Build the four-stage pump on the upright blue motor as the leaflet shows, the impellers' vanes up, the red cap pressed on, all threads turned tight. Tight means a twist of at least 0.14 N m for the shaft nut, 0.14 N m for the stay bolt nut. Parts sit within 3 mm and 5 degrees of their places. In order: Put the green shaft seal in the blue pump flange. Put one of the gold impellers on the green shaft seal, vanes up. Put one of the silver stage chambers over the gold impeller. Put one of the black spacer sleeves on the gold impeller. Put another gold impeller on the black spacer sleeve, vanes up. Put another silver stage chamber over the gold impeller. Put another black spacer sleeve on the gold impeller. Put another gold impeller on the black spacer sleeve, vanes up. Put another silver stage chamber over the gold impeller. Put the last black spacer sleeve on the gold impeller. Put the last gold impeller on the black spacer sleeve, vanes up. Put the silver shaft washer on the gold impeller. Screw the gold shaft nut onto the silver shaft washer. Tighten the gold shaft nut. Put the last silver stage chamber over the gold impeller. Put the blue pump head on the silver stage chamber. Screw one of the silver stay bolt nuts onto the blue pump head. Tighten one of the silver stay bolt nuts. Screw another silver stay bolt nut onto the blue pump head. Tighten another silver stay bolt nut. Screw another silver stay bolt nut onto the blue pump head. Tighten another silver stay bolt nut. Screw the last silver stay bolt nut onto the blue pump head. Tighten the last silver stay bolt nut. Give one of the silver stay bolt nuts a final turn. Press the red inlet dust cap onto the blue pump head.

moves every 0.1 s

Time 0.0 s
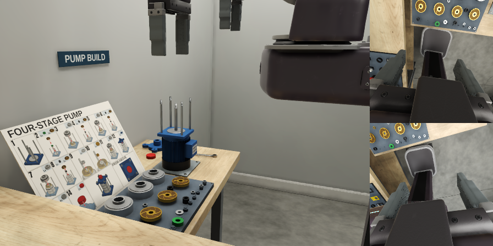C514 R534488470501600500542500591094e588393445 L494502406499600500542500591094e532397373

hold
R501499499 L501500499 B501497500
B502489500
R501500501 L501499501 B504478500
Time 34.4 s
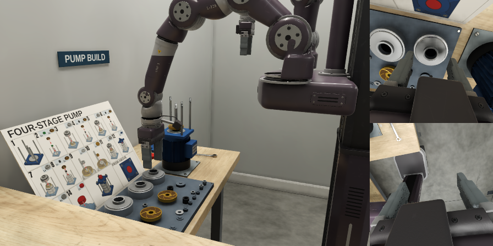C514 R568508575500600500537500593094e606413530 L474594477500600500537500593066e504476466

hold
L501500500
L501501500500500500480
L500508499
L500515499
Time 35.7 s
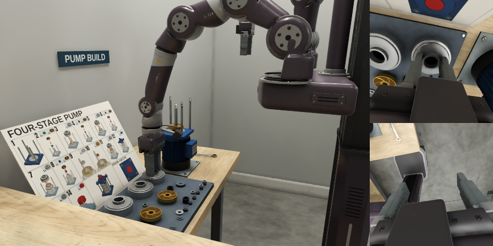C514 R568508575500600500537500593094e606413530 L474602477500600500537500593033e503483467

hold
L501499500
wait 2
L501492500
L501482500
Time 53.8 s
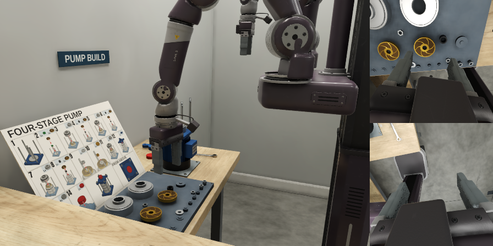C514 R568508575500600500537500593094e606413530 L489588448501600500563499577068e513466446

L500528486500503501500
L500517494499502501500
L501508499
hold
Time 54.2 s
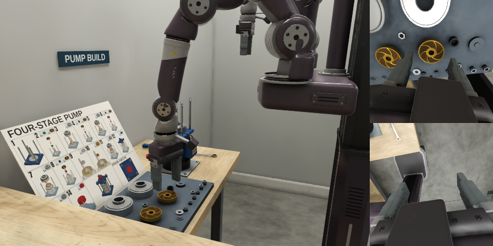C514 R568508575500600500537500593094e606413530 L488597444500600500566500575068e511474444

L501500500
hold
L501500499
L501504499
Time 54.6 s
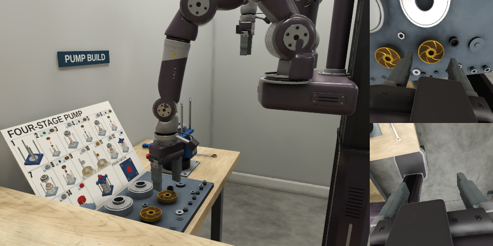C514 R568508575500600500537500593094e606413530 L488598444500600500566500575068e511474444

L501510500
L501517500
L501520499
L501516499
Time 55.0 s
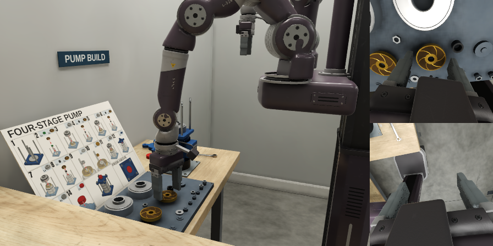C514 R568508575500600500537500593094e606413530 L489605444500600500566500575068e509480444

L500510500
L500504500
hold
hold
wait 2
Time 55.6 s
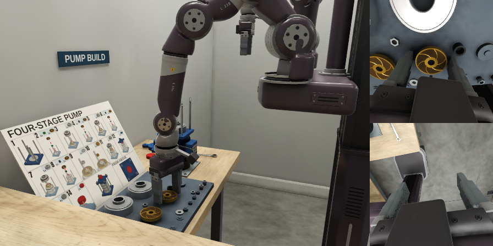C514 R568508575500600500537500593094e606413530 L488607444500600500566500575068e508483444

L501499500500500500484
hold
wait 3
L500500500500500500495
hold
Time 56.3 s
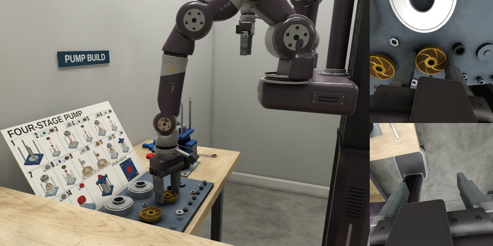C514 R568508575500600500537500593094e606413530 L489607444500600500566500575057e508483444

hold
L500492500
L500482501
L502469507500499500500
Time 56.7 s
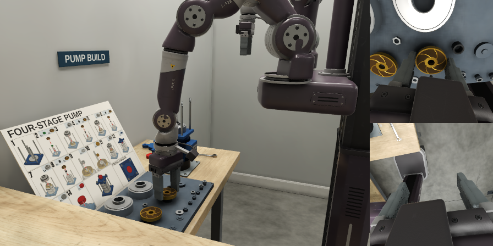C514 R568508575500600500537500593094e606413530 L488605444500600500566500575057e509480444

L502459514500497500500
L503455522500496499500
L503455528500495499500
L503456530501495499500
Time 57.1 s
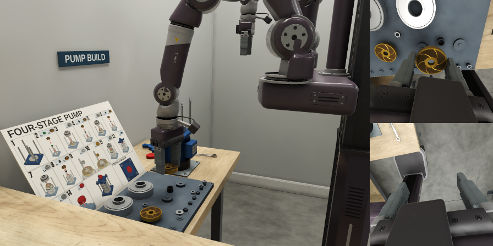C514 R568508575500600500537500593094e606413530 L489586453500600499561501579057e515464450

L503456530501494499500
L503456530500494499500
L503455530500495500500
L503455531501495500500
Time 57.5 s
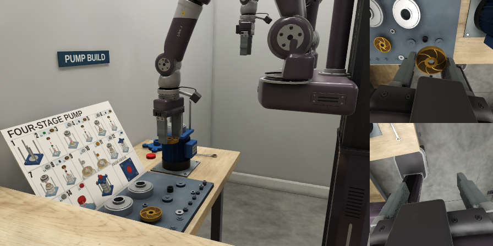C514 R568508575500600500537500593094e606413530 L490567466499600499555501584057e524450456

L503456531501494499500
L503457532500494499500
L503459534500495499500
L504467540501495499500
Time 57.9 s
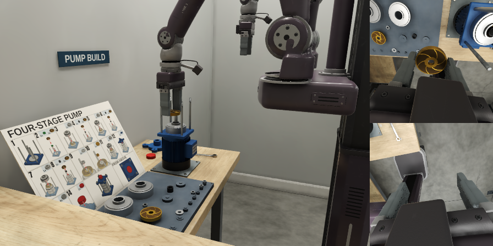C514 R568508575500600500537500593094e606413530 L491549479499600499548501588057e533440460

L504477546501494499500
L504487551500494500500
L504495552500495500500
L504498548501496500500
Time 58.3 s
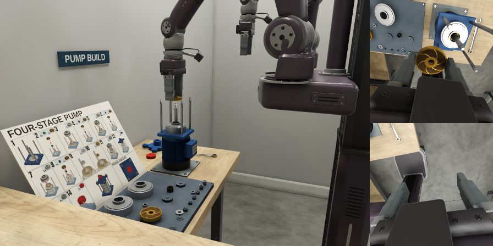C514 R568508575500600500537500593094e606413530 L492542500500600499540501591057e534440469

L504499541501496500500
L503499529
L502499517
L501499507
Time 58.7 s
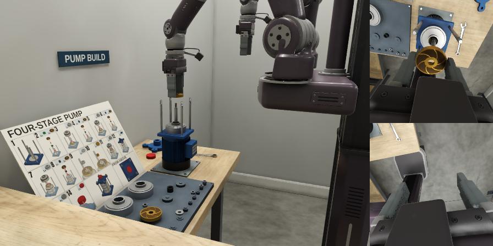C514 R568508575500600500537500593094e606413530 L493542514500600499537501593057e533443476

L501499501
hold
hold
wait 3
L501507499
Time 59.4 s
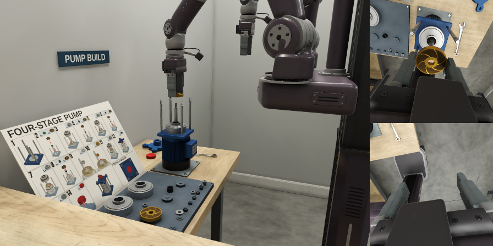C514 R568508575500600500537500593094e606413530 L493542514500600500537500593057e533443476

L501514499
Re501500500 L501519499e496513503
L500520499
L501517499
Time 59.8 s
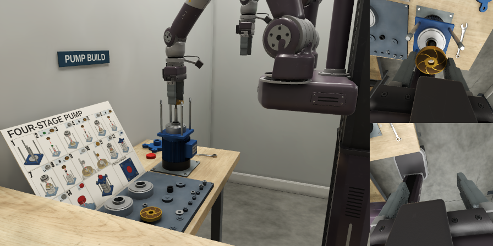C514 R568508575500600500537500593094e606413530 L493550514500600499537500593057e531448478

L501512499
L501512499
L501517499
L501524499
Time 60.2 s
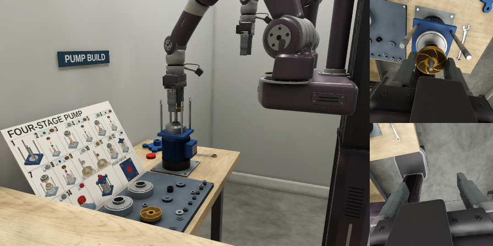C514 R568508575500600500537500593094e606413530 L493556514500600500537500593057e529452480

L500529499
L500524499
L501514499
L501505499
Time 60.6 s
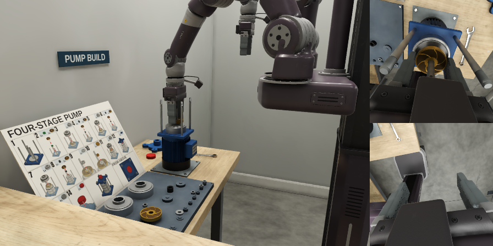C514 R568508575500600500537500593094e606413530 L493567514500600500537500593057e527458482

hold
hold
hold
L500499499500500500500
hold
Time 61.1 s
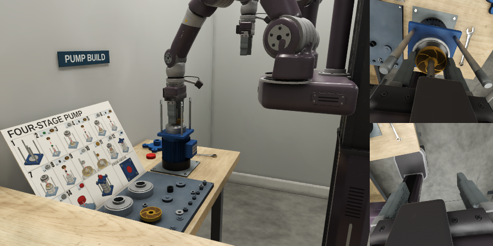C514 R568508575500600500537500593094e606413530 L493567514500600500537500593057e527458482

hold
hold
L500500500500500500510
L500500500500500500509
hold
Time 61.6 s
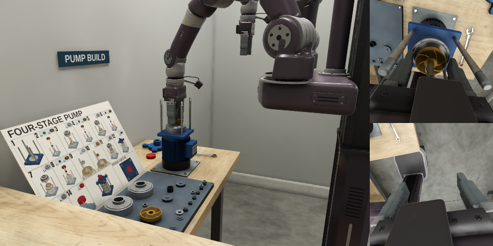C514 R568508575500600500537500593094e606413530 L492567514500600500537500593066e526458482

hold
L501496498
L502490498
L502481498
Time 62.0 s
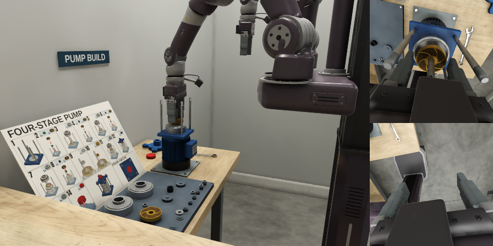C514 R568508575500600500537500593094e606413530 L493564514500600500537500593066e527457482

L501467499
L500457499
L500452498
L497458490500500499500
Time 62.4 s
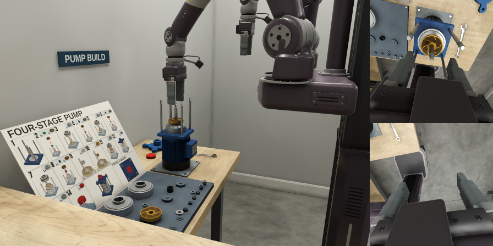C514 R568508575500600500537500593094e606413530 L492546513499600500537500593066e532447477

L489474473
L482488458
L479497451
L479504451
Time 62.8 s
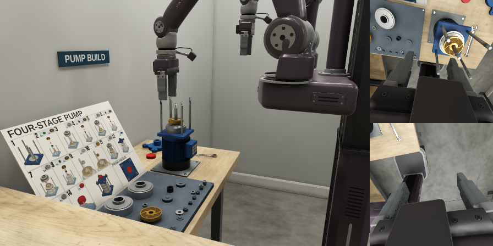C514 R568508575500600500537500593094e606413530 L485542496500600501537499593066e531441468

L480513452
L482523455
L484532461
L485539466
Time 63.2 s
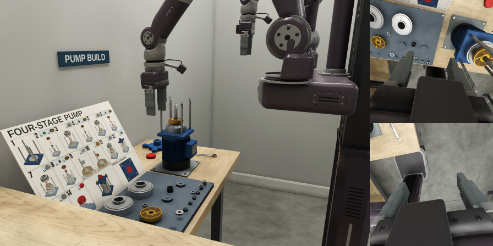C514 R568508575500600500537500593094e606413530 L477553479501600500537499593066e524445461

L487543469
L488543470500500501500
L489543469
L488544469
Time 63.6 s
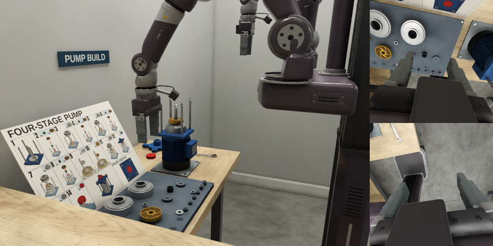C514 R568508575500600500537500593094e606413530 L472571466501600501537499593066e514457456

L488544470
L489542472
L491539477
L495534484
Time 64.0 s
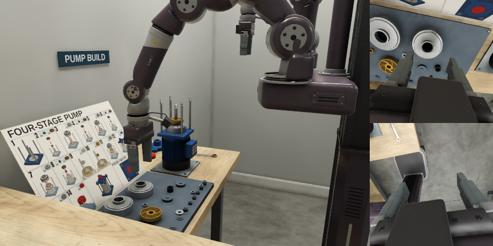C514 R568508575500600500537500593094e606413530 L467589455501600501537499593066e505472451

L498524492
L500514497
L501506499
hold
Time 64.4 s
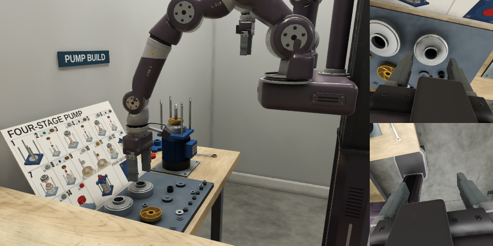C514 R568508575500600500537500593094e606413530 L467594454501600500537500593066e503478450

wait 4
L501499501
hold
hold
hold
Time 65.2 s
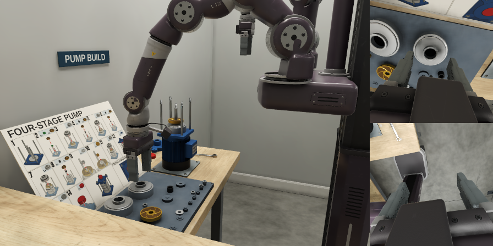C514 R568508575500600500537500593094e606413530 L467594454500600500537500593066e503478450

L500508499500500500480
L500516499
L501518499
L501514499500500501500
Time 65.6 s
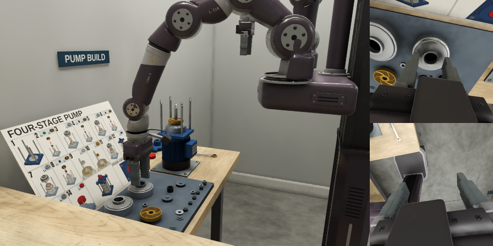C514 R568508575500600500537500593094e606413530 L467600454501600500537500593046e502483450

L501507499
L501502500
hold
hold
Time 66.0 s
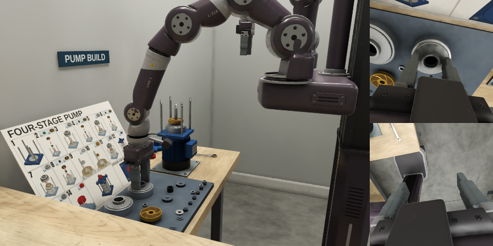C514 R568508575500600500537500593094e606413530 L467602454500600500537500593046e502485450

L500498500500500500479
hold
hold
hold
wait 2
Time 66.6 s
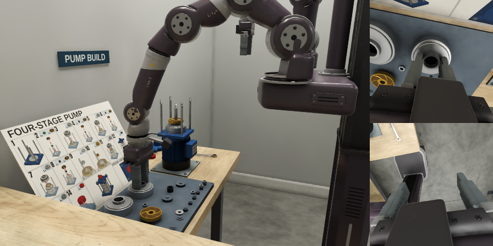C514 R568508575500600500537500593094e606413530 L467602454500600500537500593033e502485450

L501490500
L501479501
L503464506
L507453512
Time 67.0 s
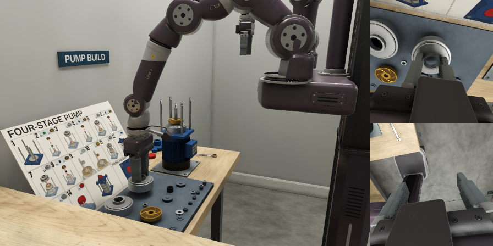C514 R567508575500600500537500593094e606413530 L467594455500600500537500593033e503477451

L510449520e520460510
L513450527
L514451530
L514451530
